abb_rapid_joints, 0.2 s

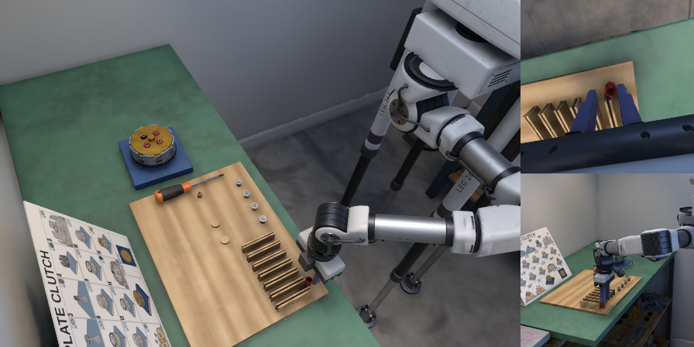R joints -86 100 104 130 91 73 137, 575 146 59, 0 0 -100, -1 100 0, 28. Torso joints 672. Base. Camera 932 410 933, -35 -52 -78, -87 49 7
MoveAbsJ [-86.3,100.0,103.6,129.8,90.8,73.2,137.1], vmax, fine, tool0;
g_MoveTo 28.3;
Set_torso [672.3];
Set_base [0.0,0.0,0.0];

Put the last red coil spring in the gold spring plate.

MoveAbsJ [-85.9,99.3,104.7,128.9,91.7,72.7,137.5], vmax, fine, tool0;
Set_base [-0.1,0.2,0.0];
